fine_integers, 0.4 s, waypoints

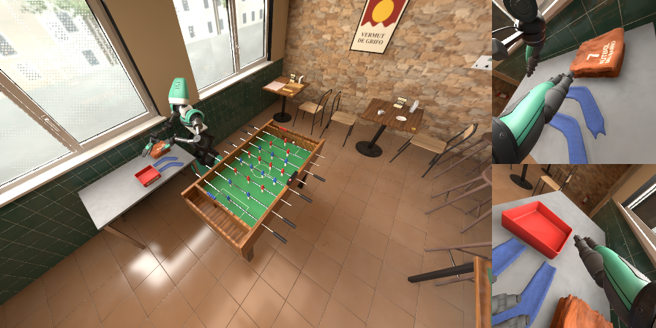R 586 -3 141, 11 1 -99, 98 17 11, 29, tips 55 104 74, 27 143 97, 4 153 102, -18 144 98, -40 123 85. L 401 99 136, 3 -4 -100, -73 68 -5, 30, tips 55 -104 74, 27 -144 97, 4 -153 102, -18 -145 97, -40 -123 85. Base. Camera 635 1816 1436, -41 -53 -74, -74 67 -6
58636,-289,14147,19719,23402,1236,2932,5523,10377,7424,2667,14308,9670,412,15310,10246,-1812,14439,9759,-3979,12284,8492,40100,9914,13630,-12544,28698,-826,2956,5515,-10390,7420,2710,-14373,9693,415,-15317,10179,-1792,-14493,9739,-3988,-12300,8488,0,0,0

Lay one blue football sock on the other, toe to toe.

61676,4273,14324,19885,23563,1013,2902,5578,10368,7382,2658,14281,9695,484,15314,10242,-1811,14441,9755,-4008,12260,8550,41126,10668,13754,-12141,29094,-291,2936,5467,-10405,7427,2710,-14370,9696,416,-15341,10252,-1779,-14440,9790,-4035,-12284,8504,-15,5,-1
